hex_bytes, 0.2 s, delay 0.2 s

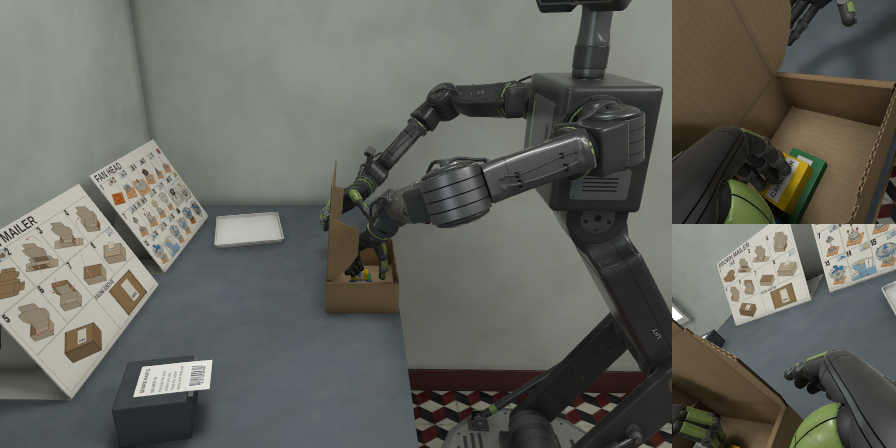R 21 487 1296, 9 37 -92, -99 7 -7, 96, tips 15 -12 123, 21 106 124, 4 106 126, -12 107 122, -28 101 104. L 71 552 1112, 14 98 12, 77 -4 -64, 50, tips 15 -14 124, 21 -79 125, 4 -79 124, -12 -79 121, -27 -81 109. Base. Camera 605, -1 36 93, 100 2 0

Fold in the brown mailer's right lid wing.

8008008008008008000148008008008008008008008008008008008008008008008008008008008008006128008008008008008008008008007EC7E1801800800800800800800
